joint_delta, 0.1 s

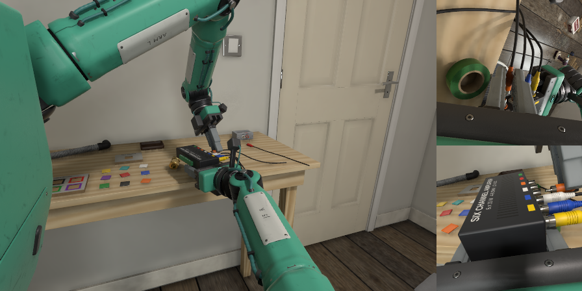R joints 55 -17 -81 66 -52 27 -77, 420 445 47, -25 97 -7, 97 25 -1, 60. L joints 120 8 125 99 70 88 105, 490 492 76, 15 -60 -78, 20 -76 62, 10. Torso joints 519. Camera 246 -203 324, 32 90 -31, 94 -33 0

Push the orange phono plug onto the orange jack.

R499500501501500500498490 L503500499513506494489491
